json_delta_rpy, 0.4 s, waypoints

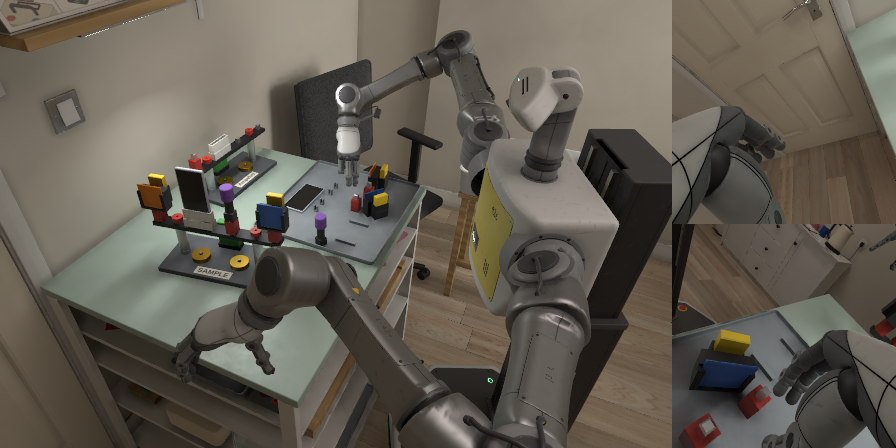R 407 -436 99, 0 0 -100, 4 100 0, 39, tips 14 23 134, 25 78 135, 7 79 135, -11 43 71. L 603 338 233, 0 0 -100, -100 0 0, 104, tips 9 10 133, 25 -112 135, 6 -113 135, -11 -113 131. Base. Camera 425 805 872, 2 -79 -61, -100 -3 0

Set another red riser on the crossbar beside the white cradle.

{"right": {"position": {"x": -13.3, "y": 37.4, "z": -11.4}, "rotation": {"roll": 0.3, "pitch": -0.5, "yaw": -21.3}, "thumb": {"thumb_x": 0.1, "thumb_y": -0.1, "thumb_z": 0.0}, "index": {"index_x": 0.1, "index_y": 0.5, "index_z": 0.3}, "ring": {"ring_x": 0.0, "ring_y": 0.1, "ring_z": -0.3}}, "left": {"position": {"x": 0.0, "y": 0.5, "z": -0.1}}, "base": {"forward": 0.0, "left": -0.1, "turn_left": 0.0}}
